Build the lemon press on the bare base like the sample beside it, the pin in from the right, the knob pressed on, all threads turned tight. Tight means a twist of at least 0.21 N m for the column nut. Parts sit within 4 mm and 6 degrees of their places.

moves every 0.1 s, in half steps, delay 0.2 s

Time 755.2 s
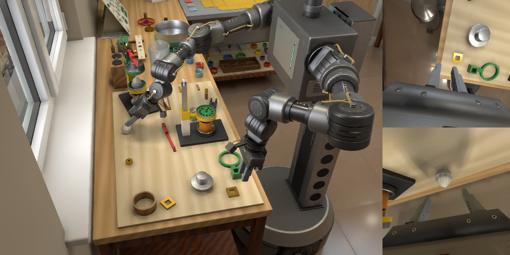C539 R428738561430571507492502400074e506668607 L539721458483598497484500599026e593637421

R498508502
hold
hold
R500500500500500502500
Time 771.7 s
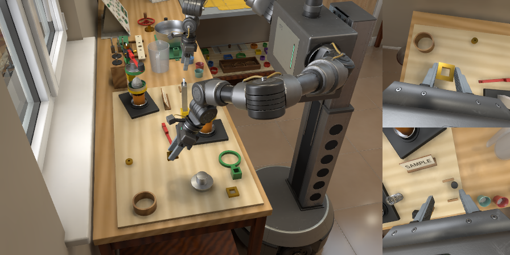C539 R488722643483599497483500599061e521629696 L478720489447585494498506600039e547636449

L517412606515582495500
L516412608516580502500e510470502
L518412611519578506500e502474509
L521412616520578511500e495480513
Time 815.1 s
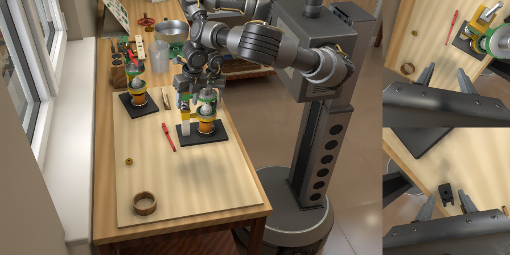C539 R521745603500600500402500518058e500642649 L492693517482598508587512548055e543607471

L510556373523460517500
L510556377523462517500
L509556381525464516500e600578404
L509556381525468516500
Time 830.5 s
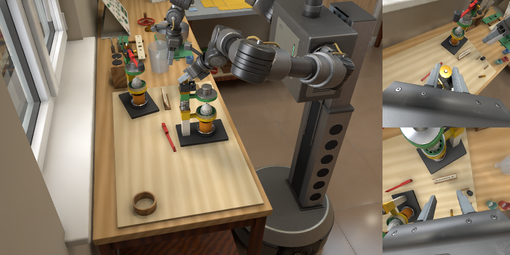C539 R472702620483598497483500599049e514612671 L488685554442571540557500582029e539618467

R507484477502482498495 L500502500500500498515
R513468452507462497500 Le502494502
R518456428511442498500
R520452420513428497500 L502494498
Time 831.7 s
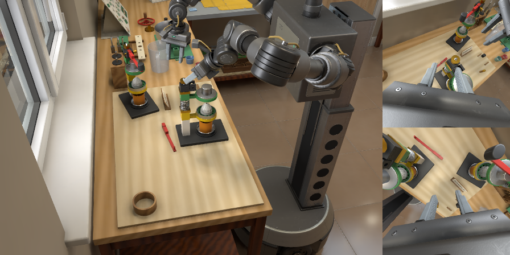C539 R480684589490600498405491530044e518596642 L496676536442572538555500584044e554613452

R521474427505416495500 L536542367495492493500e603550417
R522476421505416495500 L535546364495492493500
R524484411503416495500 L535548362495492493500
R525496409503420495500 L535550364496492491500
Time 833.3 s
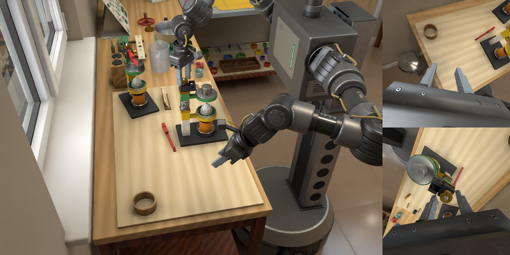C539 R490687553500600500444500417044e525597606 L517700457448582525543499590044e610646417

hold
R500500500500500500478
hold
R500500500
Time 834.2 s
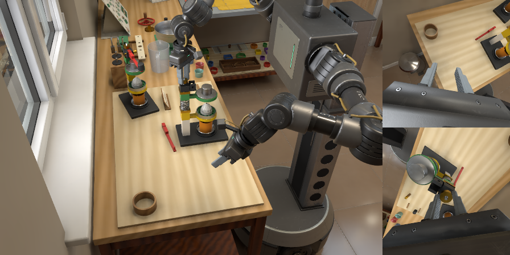C539 R490687553500600500444500417029e525597606 L517700457448582525543500590044e610646418

R500500500500608500500
R500500500500622500500
R500500500500624500500
R500500500500626500500
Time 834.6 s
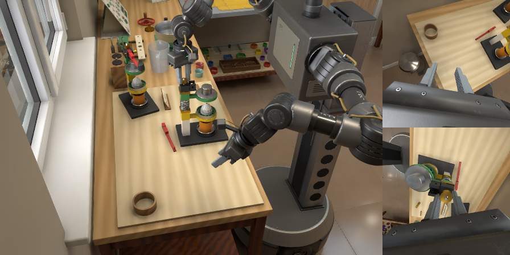C539 R490687553500600500415500447029e523599607 L517700457448582525543500590044e610646418

R500500500498624500500
R500500500500624500500e484520507
R500500500500626500500e493508503
R500500500500626500500e498504500
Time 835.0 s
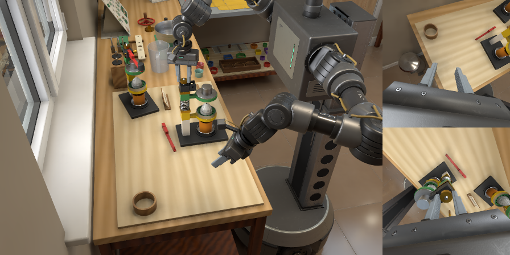C539 R490687553500600500405500530029e519604608 L517700457448582525543500590044e610646418

R500500500500624500500e500502500
R498500500500624500500e500500500
R498500500500624500500e502496500
R498500500500626500500e500500500
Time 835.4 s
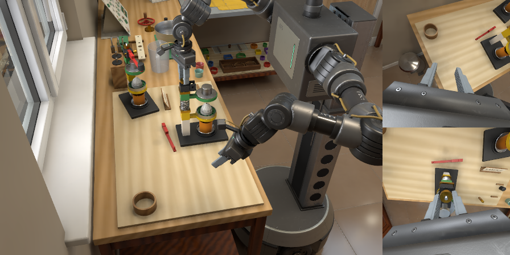C539 R490687553500600500462500592029e518606609 L517701457448582525543500590044e610646418

R498500500500626500500e502500500
R498500500500626500500e502500500
R498500502500624500500e500500500
R498500502500624500500e498502502
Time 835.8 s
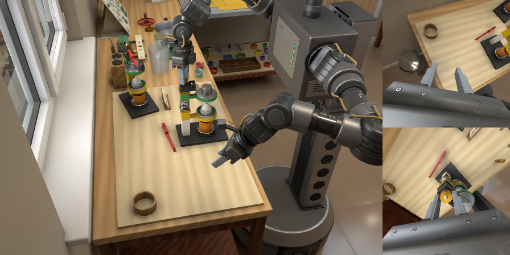C539 R490687552500600500546500589029e518606609 L517700457448582525543500590044e610646418

R500500502500624500500e500500500
R500500502500624500500e500500500 Le500492500
R500500502500626500500e500498498
R500500502500626500500e500498500
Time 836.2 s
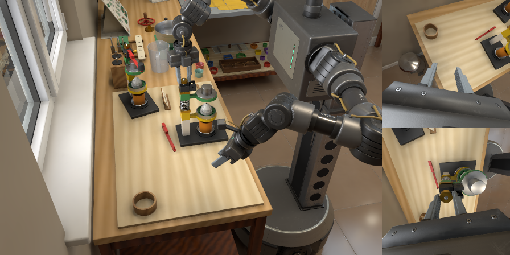C539 R490687552500600500597500524029e518606609 L517700457448582525543500590044e610646418

R500500502500624500500e502498498
R500500502500624500500
R500500502500600500500e494510501
R500500502500554500500
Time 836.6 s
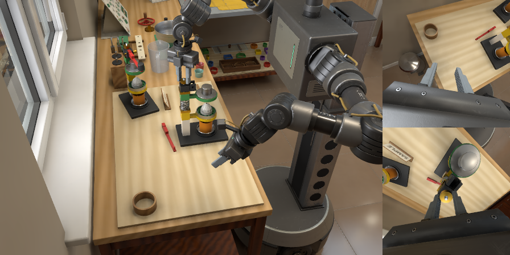C539 R490687552500600500581500441029e518606609 L517701457448582525543500590044e610645418

hold
hold
hold
R500500502500500500510
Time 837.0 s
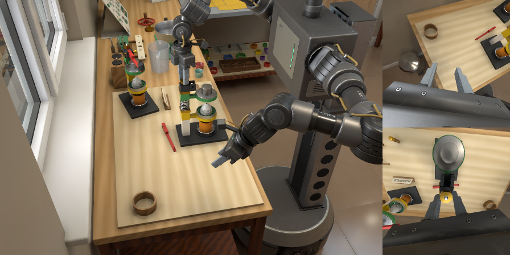C539 R490687552500600500547500412029e517607609 L517700457448582525543500590044e610645418

R500500502500500500509
hold
hold
R502500500500474500500
R502500498500430500500
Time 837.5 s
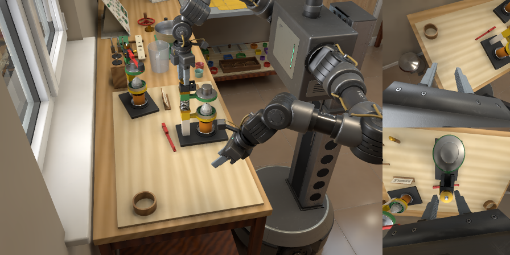C539 R489687553500600500547500412038e517607609 L517700457448582525543500590044e610645418

R502498498500394500500
R500498500500380500500e519472496
R500500500500378500500
R500500502500378500500
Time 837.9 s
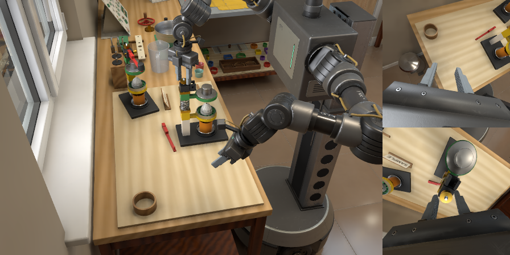C539 R490687552500600500584500446038e518605608 L517700457448582525543500590044e610645418

R502500502500378500500
R500498500500380500500e524474493
R500500500500378500500e518482494
R500500500500378500500e507494497
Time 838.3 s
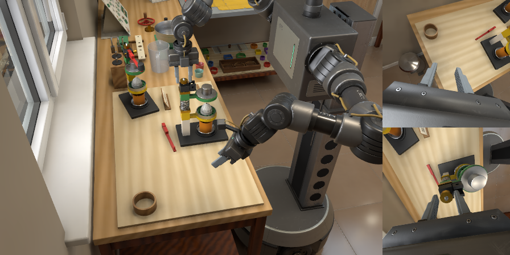C539 R490687553500600500596500527038e522600607 L517700457448582525543500590044e610644418

R500500500500378500500e500500502
R500500502500378500500e500500502
R500500502500378500500e500500502
R500500500500378500500e502498502
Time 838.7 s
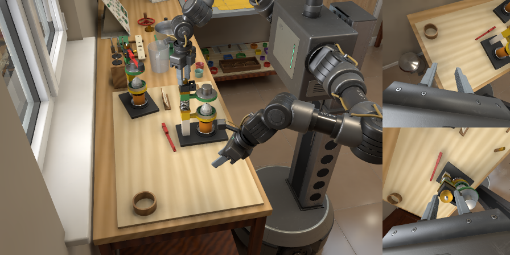C539 R490687552500600500544500590038e524598606 L517700457448582525543500590044e610645418

R500498500500378500500e502498500
R500500500500378500500e500502502
R500500500500380500500e499502504
R500500500500378500500
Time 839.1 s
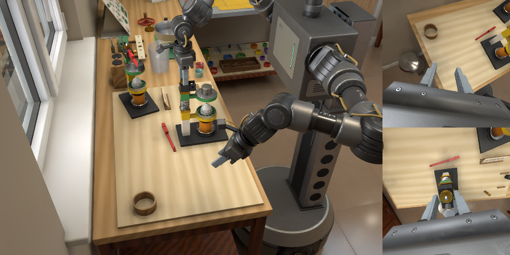C539 R490687553500600500461500592038e524598606 L517700457448582525543500590044e610644418

R500498502500378500500e502496500
R502500502500378500500e497502503
R500500500498378500500e495504505
R500500500500378500500e500500500
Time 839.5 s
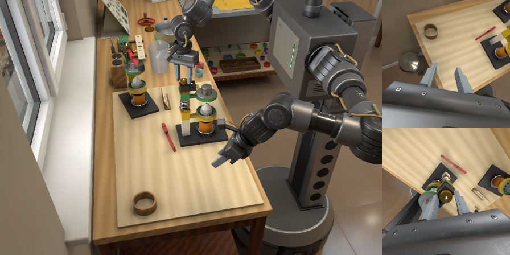C539 R490687553500600500405500532038e525597606 L517700457448582525543500590044e610645418

R500500500500378500500e502498500
R500500500500378500500e500500500
R500500502500378500500e500500500
R500498500500380500500
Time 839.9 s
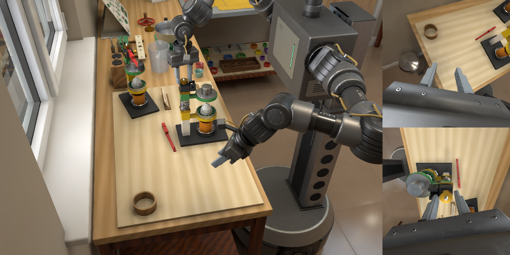C539 R490687553500600500413500450038e525597606 L517700457448582525543500590044e610645418

R500500502500404500500
R502500500500448500500
R502500500
hold
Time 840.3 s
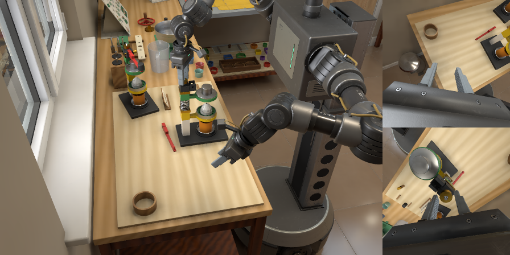C539 R490687553500600500471500404038e526596606 L517700457448582525543500590044e610645418

hold
R500500500500502500485
hold
hold
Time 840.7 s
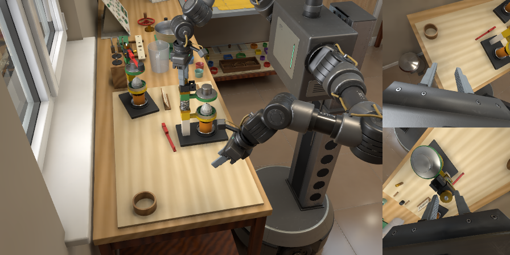C539 R490687553500600500471500404038e527596605 L517700457448582525543500590044e610645418

hold
hold
R500500500500500500492
R500500500500524500500
R500500500500570500500
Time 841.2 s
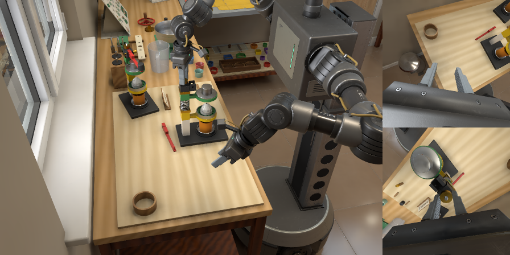C539 R490687553500600500471500404029e526596605 L517700457448582525543500590044e610645418

R500500500500606500500
R500500500500620500500
R500500500500620500500
R500500500500622500500
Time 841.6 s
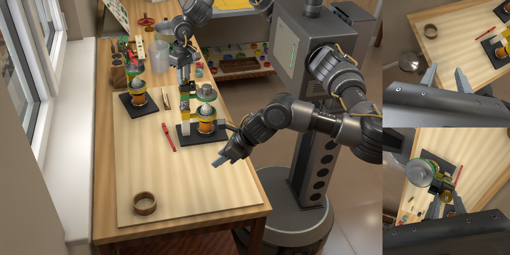C539 R490687553500600500428500431029e524598606 L517700457448582525543500590044e610645418

R500500500500620500500
R500500500500620500500
R500500500498622500500
R500500500498622500500e488514506
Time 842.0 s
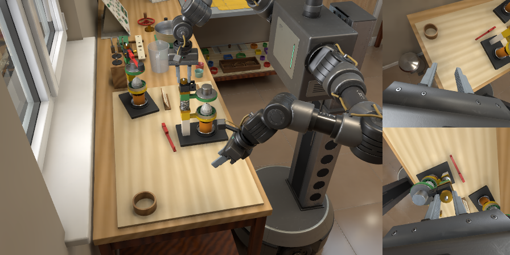C539 R490687553500600500400500507029e520603608 L517700457448582525543500590044e610645418

R500500500500622500500e500502502
R500500500500620500500e502496498
R500500500500622500500e500500500
R500500500500620500500e500502500
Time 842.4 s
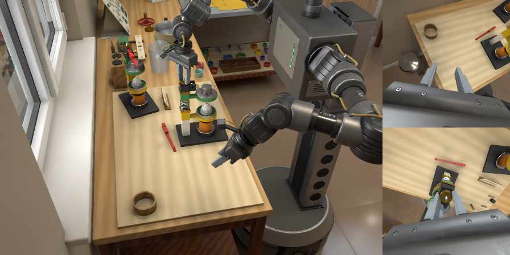C539 R490687553500600500448500585029e518606609 L517700457448582525543500590044e610645418

R500500500500622500500e500500500
R500500500500620500500e500500500
R500500500500620500500e500500502
R500500500500622500500e502500500 L500500500
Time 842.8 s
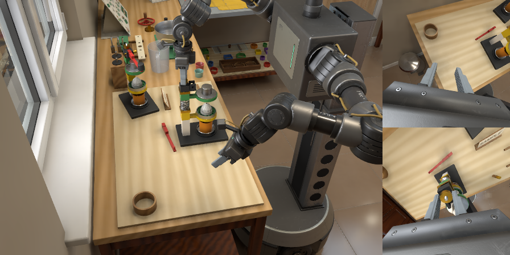C539 R490687553500600500518500598029e518606608 L517700457448582525543500590044e610645418

R500500500500622500500e502498502
R500500500500622500500e500500502
R500500500500622500500e500500502
R500500500500622500500e500502502
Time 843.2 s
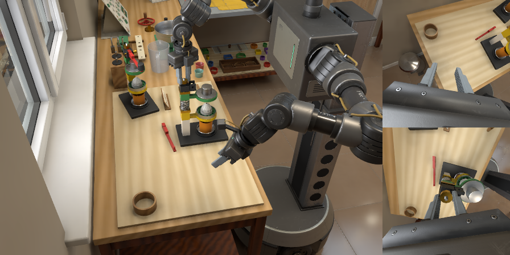C539 R490687553500600500585500552029e518606608 L517700457448582525543500590044e610645418

R500500500500622500500e502500502
R500500500500622500500e500500502
R500500500500620500500e502498502
R500500500500620500500
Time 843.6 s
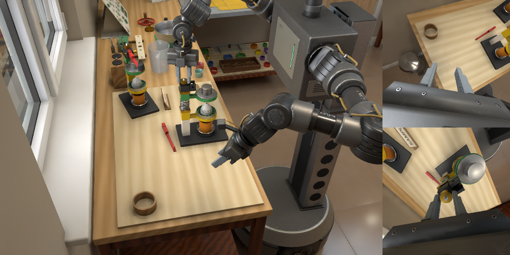C539 R490687553500600500596500470029e518606608 L517700457448582525543500590044e610645418

R500500500500596500500e493510503
R500500500500552500500
hold
R500500500500502500500
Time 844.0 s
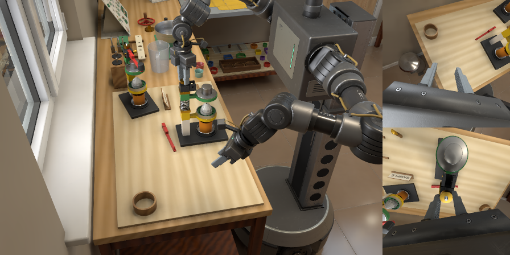C539 R490687553500600500552500415029e517607608 L517700457448582525543500590044e610645418

hold
R500500500500500500510
R500500500500500500509
hold
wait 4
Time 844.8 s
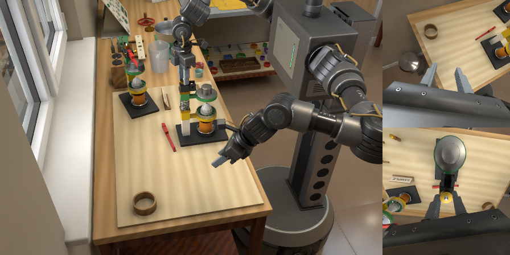C539 R490687553500600500550500413032e517607608 L517700457448582525543500590044e610644418

hold
R500500502500492500500
R500500502500454500500
R500498500500410500500
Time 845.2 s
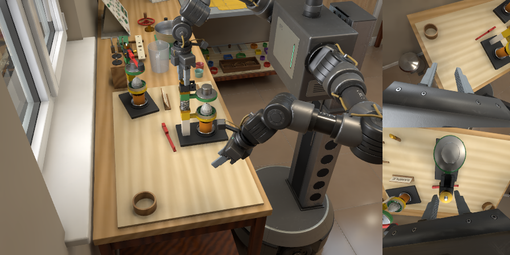C539 R490687552500600500550500414038e517607608 L517700457448582525543500590044e610644418

R502498500500384500500
R502500500500380500500e521472499
R502500500498378500500
R500498502498378500500
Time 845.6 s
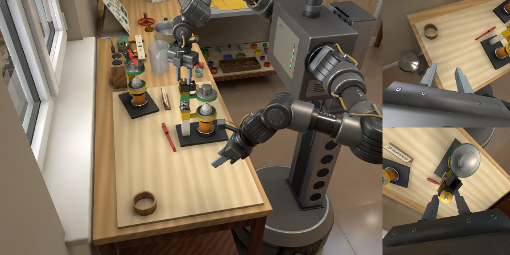C539 R490687552500600500595500468038e520603608 L517700457448582525543500590044e610645418

R500498502500378500500
R500500502500380502500
R500500500500378502500
R500500500500378500500e507494497
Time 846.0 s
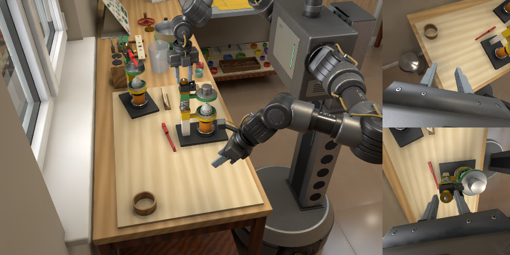C539 R490687553500600500591500541038e523600607 L517700457448582525543500590044e610645418

R500500500500378500500e500502498
R500500500500380500500e495504503
R498500502500380500500e500500500
R500500500500378500500e500500500
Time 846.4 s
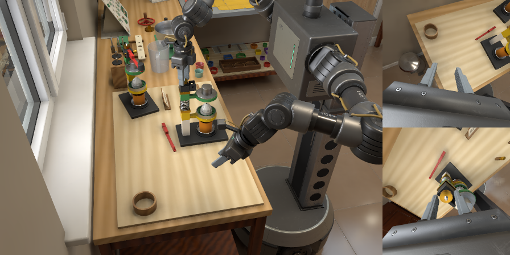C539 R490687553500600500530500595038e524598606 L517700457448582525543500590044e610645418

R502500500500378500500e500500500
R500498500500380500500e500500502
R500500500500380500500e500500500
R500500500500378500500e500500500
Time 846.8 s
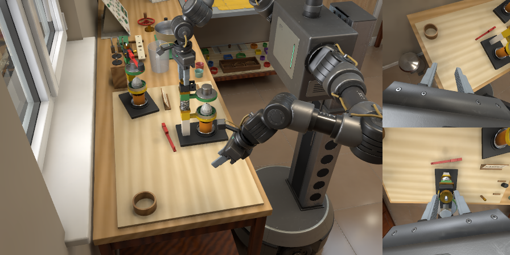C539 R490687553500600500449500586038e524598606 L517700457448582525543500590044e610645418

R500500500500378500500e500500502
R500500500500376500500e502498500
R500500500500378500500e502498500
R500500502500378500500e502500502
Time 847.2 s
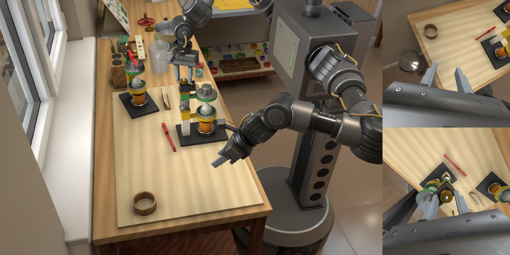C539 R490687552500600500402500519038e524598606 L517700457448582525543500590044e610644418

R500500502500378500500e499502504
R500500502500378500500e497502503
R500498500500380500500
R500500500500384500500
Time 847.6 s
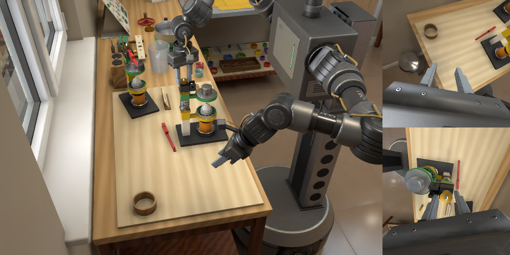C539 R490687553500600500421500439038e525598606 L517700457448582525543500590044e610645418

R502500500500424500500
R502498500500470500500
hold
R500500500500500500500
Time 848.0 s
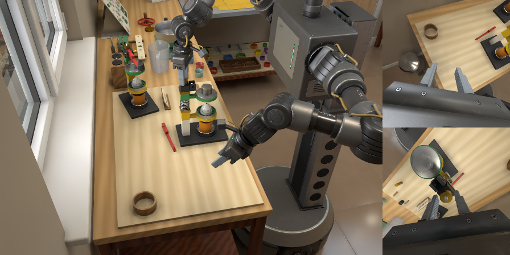C539 R490687553500600500474500404038e526596605 L517700457448582525543500590044e610645418

hold
R500500500500500500485
hold
hold
hold
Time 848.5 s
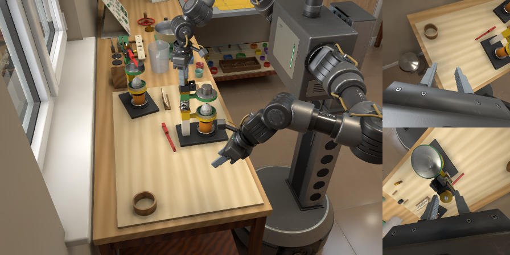C539 R490687553500600500474500403038e527596605 L517700457448582525543500590044e610645418

hold
hold
R500500500500526500492
R500500500500570500500
R500500500500606500500
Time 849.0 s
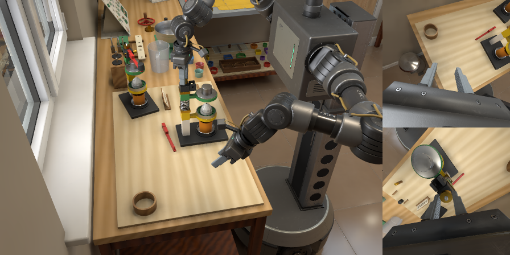C539 R490687553500600500474500403029e527596605 L517700457448582525543500590044e610645418

R500500500500618500500
R500500500498622500500
R500500500498622500500
R500500500500622500500
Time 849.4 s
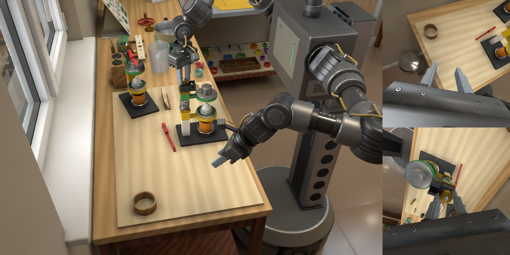C539 R490687553500600500423500436029e523599606 L517700457448582525543500590044e610645418

R500500500500620500500
R500500500500622500500
R500500500500622500500e488516506
R500500500500622500500e495508503
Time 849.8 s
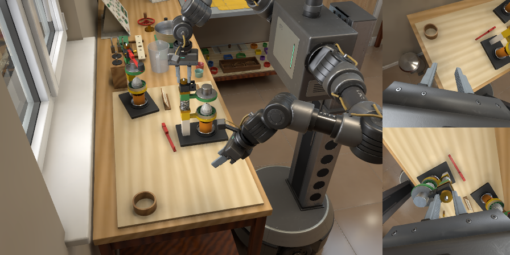C539 R490687553500600500401500515029e519604608 L517700457448582525543500590044e610645418

R500500500500622500500e502498502
R500500500500620500500e500500502
R500500500500622500500e500500502
R500500500500620500500e502498502
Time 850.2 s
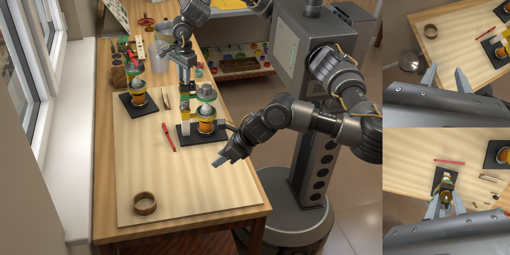C539 R490687553500600500445500584029e518606608 L517700457448582525543500590044e610645418

R500500500500622500500e502498502
R500500500500622500500e500502502
R500500500500622500500e500500502
R500500500500622500500e500500502
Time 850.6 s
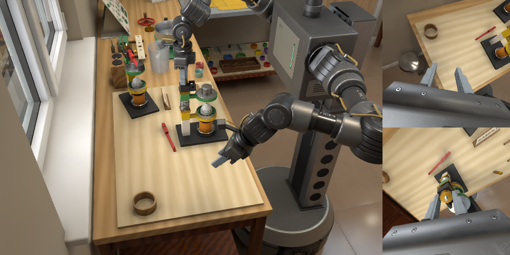C539 R490687553500600500527500596029e518606608 L517700457448582525543500590044e610645418

R500500500500622500500e500500502
R500500500500622500500e500502502
R500500500500622500500e502498500
R500500500500622500500e500500500
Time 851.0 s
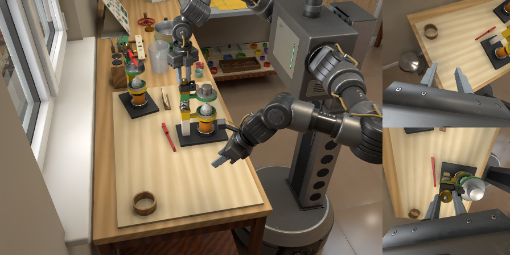C539 R490687553500600500590500544029e517606609 L517700457448582525543500590044e610645418

R500500500500622500500e500500500
R500500500500622500500e500500500
R500500500500622500500e498504502
R500500500500598500500
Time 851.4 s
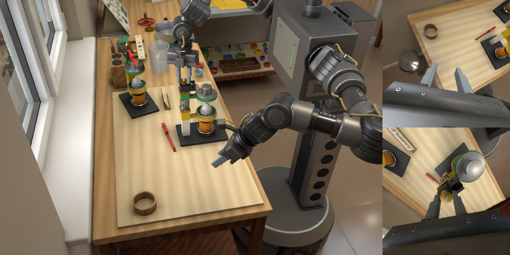C539 R490687553500600500593500462029e517606609 L517700457448582525543500590044e610645418

R500500500500552500500
hold
R500500500500502500500
hold
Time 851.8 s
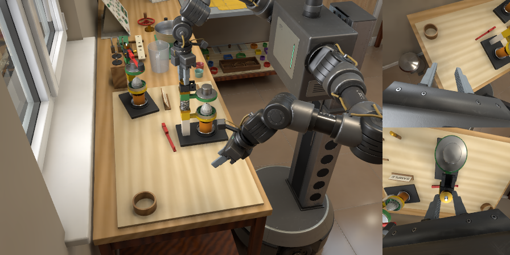C539 R490687553500600500552500414029e517607609 L517700457448582525543500590044e610645418

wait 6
R500500500500500500510
R500500500500500500509
hold
hold
